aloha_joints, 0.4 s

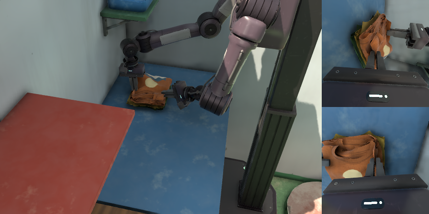R joints 29 -10 -14 48 -17 -83 -59, 535 -36 71, -11 3 -99, 99 5 -10, 4. L joints 16 17 -101 74 61 -22 131, 388 -35 67, 87 -31 -39, 37 -13 92, 5. Torso joints 878. Base. Camera 136 1156 987, 17 -75 -64, -97 -24 2
[0.272, 0.298, -1.760, 1.286, 1.060, -0.381, 2.288, 0.04, 0.512, -0.173, -0.250, 0.831, -0.293, -1.453, -1.027, 0.04, 0.878, 0.000, 0.000, 0.000]

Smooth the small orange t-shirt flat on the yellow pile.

[0.272, 0.299, -1.761, 1.287, 1.060, -0.380, 2.288, 0.06, 0.586, -0.209, -0.195, 0.708, -0.292, -1.460, -1.049, 0.05, 0.878, 0.000, 0.000, 0.000]
